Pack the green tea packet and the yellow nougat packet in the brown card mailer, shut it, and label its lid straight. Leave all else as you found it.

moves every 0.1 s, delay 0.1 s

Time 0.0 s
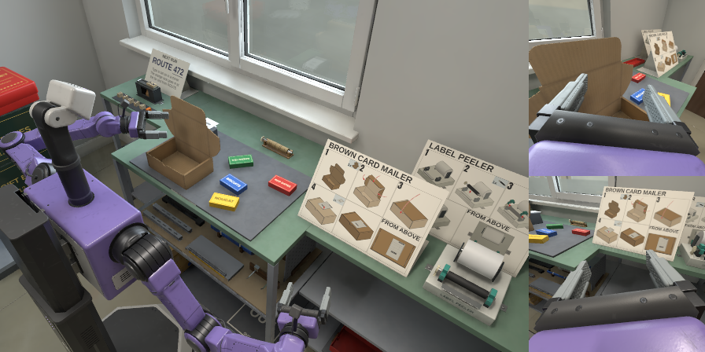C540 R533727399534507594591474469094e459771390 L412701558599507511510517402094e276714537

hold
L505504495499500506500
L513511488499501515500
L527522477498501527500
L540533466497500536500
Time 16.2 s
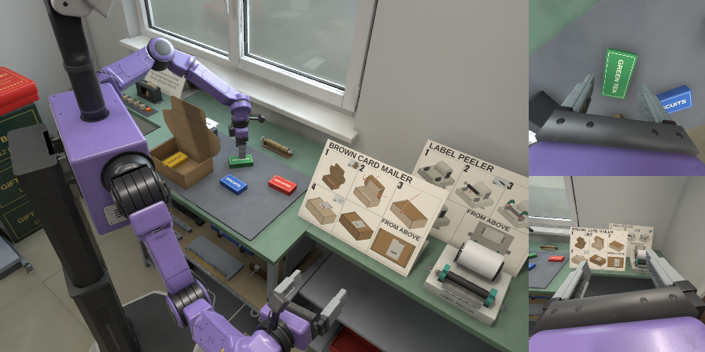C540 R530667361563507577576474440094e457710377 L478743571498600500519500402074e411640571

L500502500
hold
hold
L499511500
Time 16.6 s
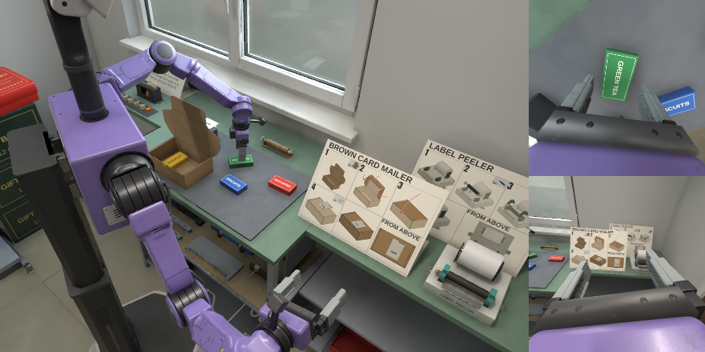C540 R530667361563507577576474440094e457710377 L478745571497600499518500402074e412641571

L499521500
R500500500 L499529499
L499530499
L500522499
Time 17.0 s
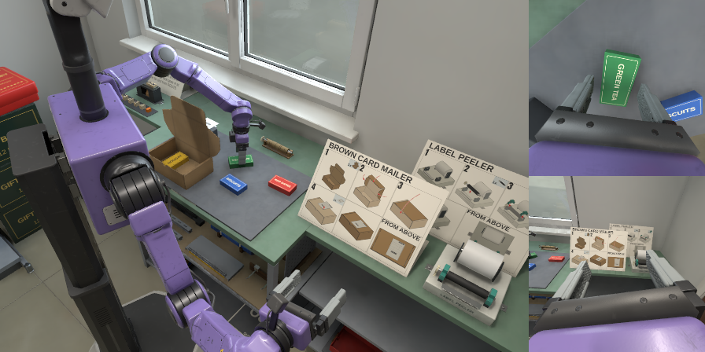C540 R530667361563507577576474440094e457710377 L478750571496600499518500402074e413644571

hold
hold
hold
hold
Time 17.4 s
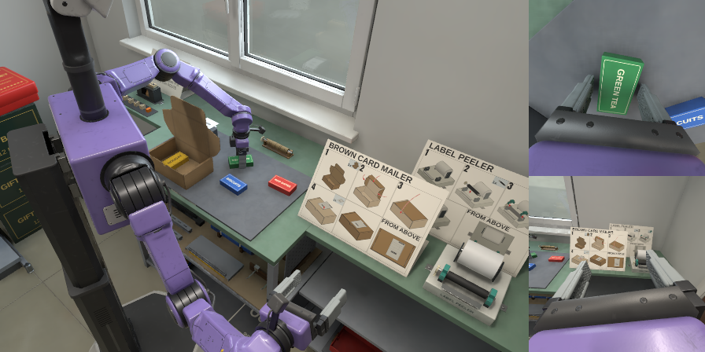C540 R530667361563507577576474440094e457710377 L478755570496600499518500402074e414648570

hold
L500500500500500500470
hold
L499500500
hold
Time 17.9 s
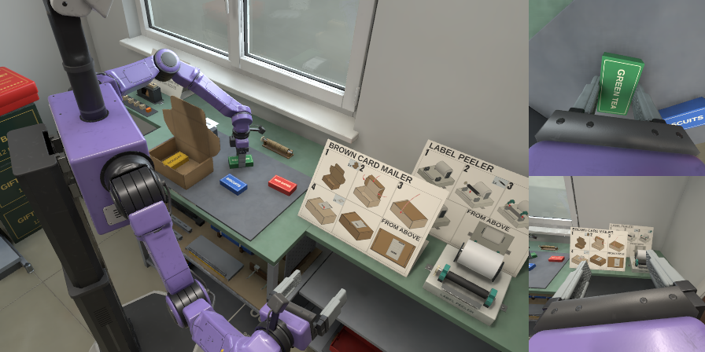C540 R530667361563507577576474440094e457710377 L478755570497600499518500402054e414648570

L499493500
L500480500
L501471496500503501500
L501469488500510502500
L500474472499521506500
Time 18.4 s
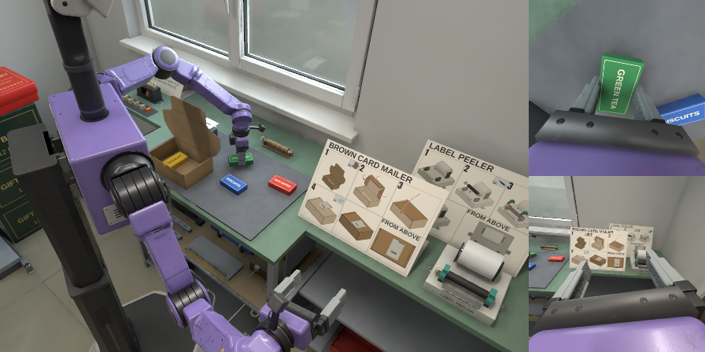C540 R530667361563507577576474440094e457710377 L478751570497600499518500402054e413645570

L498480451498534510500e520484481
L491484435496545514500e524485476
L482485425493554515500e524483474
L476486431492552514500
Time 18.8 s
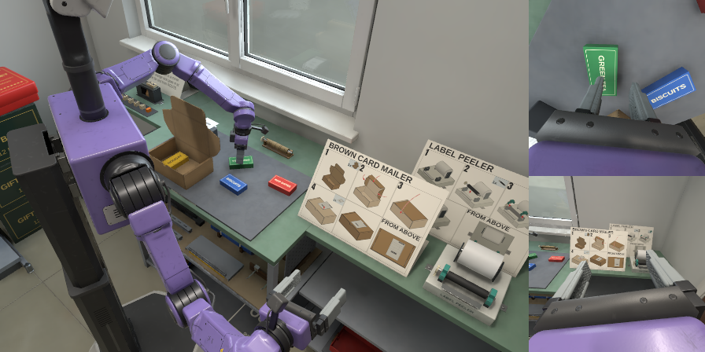C540 R530667361563507577576474440094e457710377 L478744559489599500490499400044e417640567

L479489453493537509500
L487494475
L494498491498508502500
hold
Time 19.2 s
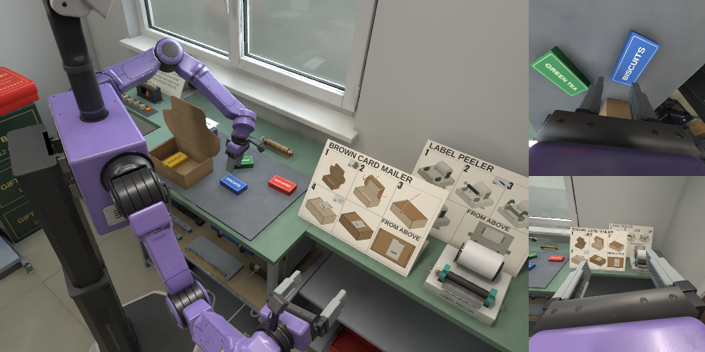C540 R530667361563507577576474440094e457710377 L472740542478598501449490415044e421635562

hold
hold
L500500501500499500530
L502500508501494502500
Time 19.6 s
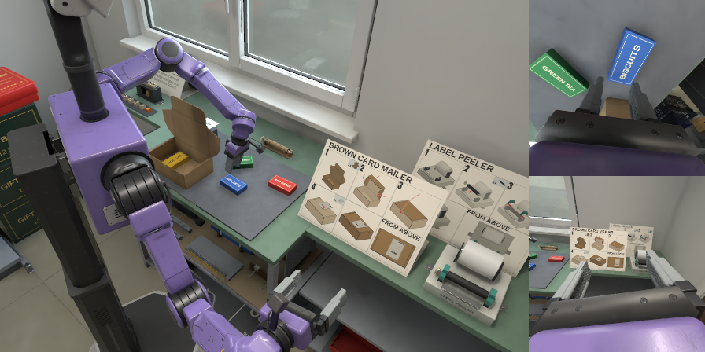C540 R530667361563507577576474440094e457710377 L471740541477597501447489416044e421635561

L504501518502487503500
L508503533504476505500
L512505546506466504500
L515507557508459501500
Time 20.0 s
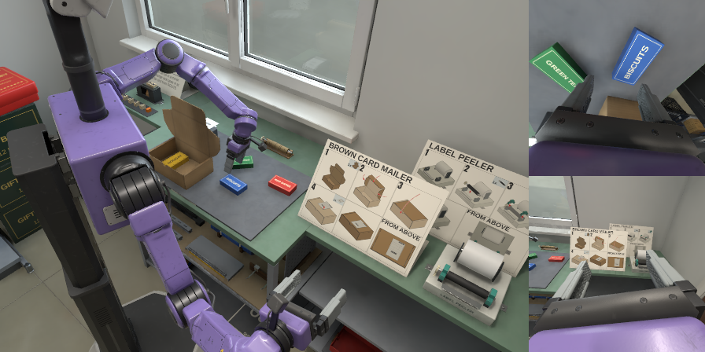C540 R530667361563507577576474440094e457710377 L472740545475597500456489411074e421637561

L517508560509457496500
L516510554508463492500
L513511543507470491500
L508509527505481493500
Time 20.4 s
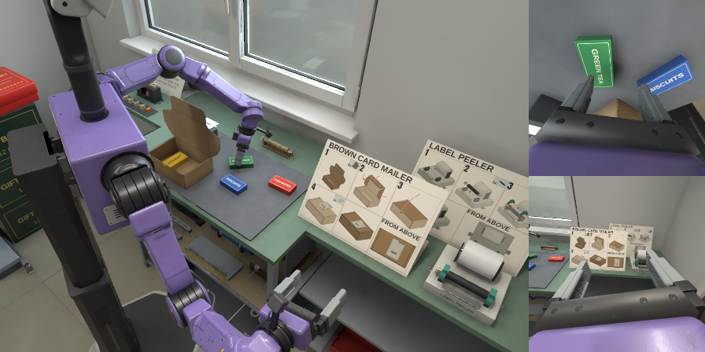C540 R530667361563507577576474440094e457710377 L477743562476597497497496400074e421642563

L505505515
hold
hold
L500500500500500499500
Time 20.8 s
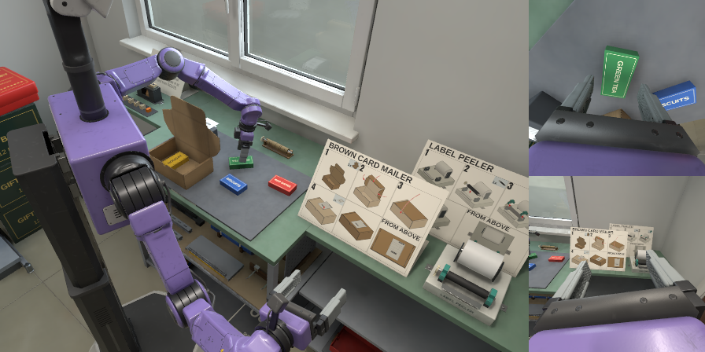C540 R530667361563507577576474440094e457710377 L479745569482598498513500401074e419644565

hold
hold
hold
L499510500
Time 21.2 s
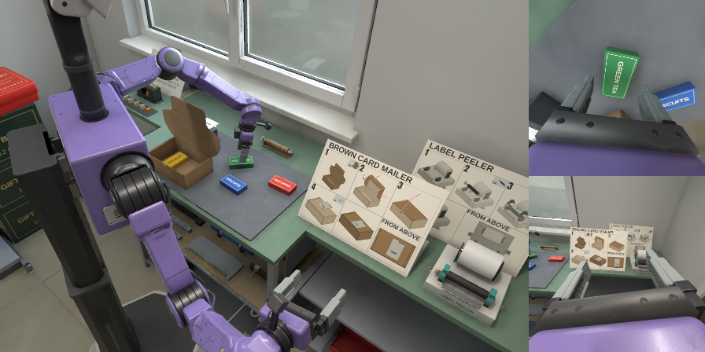C540 R530667361563507577576474440094e457710377 L479745569483598498513500401074e419644565

L498521500
L498529500
L498530500
L498522500
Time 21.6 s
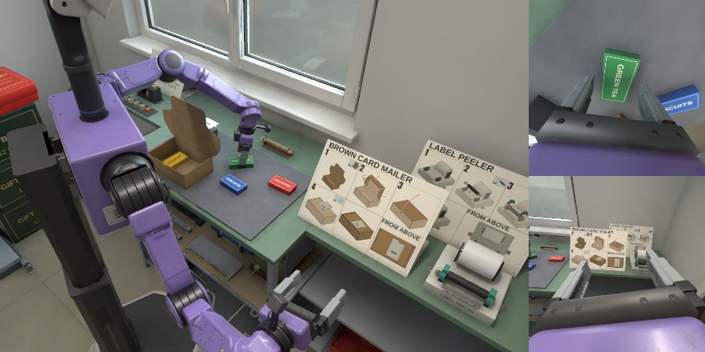C540 R530667361563507577576474440094e457710377 L479749569483598498513500401074e420647565

L499513499
hold
hold
hold
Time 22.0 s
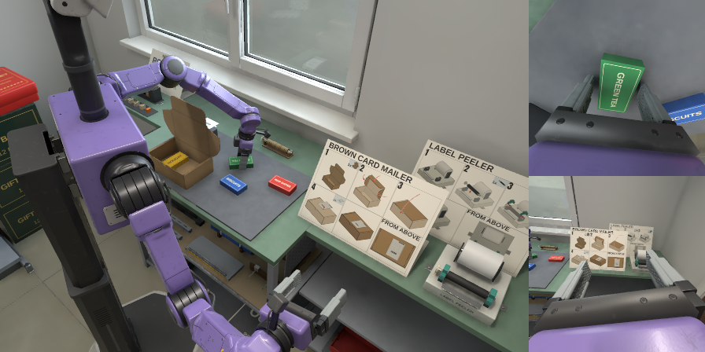C540 R530667361563507577576474440094e457710377 L479755569483598498513500401074e420651564

hold
L500500501500500500470
hold
hold
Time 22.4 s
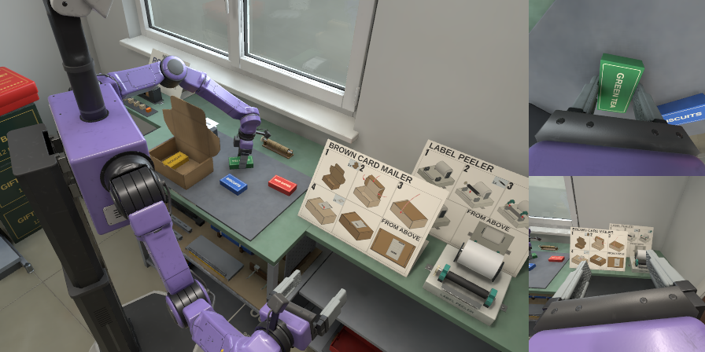C540 R530667361563507577576474440094e457710377 L479755569483599498513500401054e420651564

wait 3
L499493500
L499481500
L500472497499504500500
L500470491498511501500
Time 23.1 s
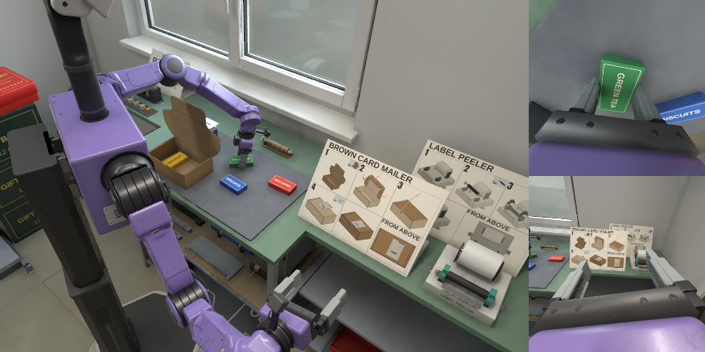C540 R530667361563507577576474440094e457710377 L479752569483599498513500401054e420650564

L499474476496523503500
L496479457494535505500e509480489
L489482439491545507500
L480482428489552507500
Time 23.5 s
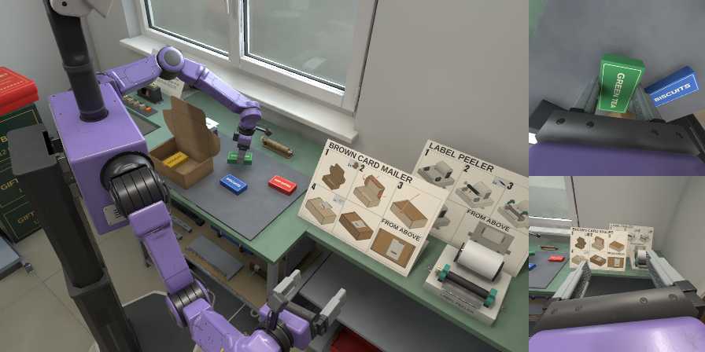C540 R530667361563507577576474440094e457710377 L478745561480598498490496401054e420644564

L468481427488556507500
L458479432487559505500
L448478443487560503500
L441476457486561501500
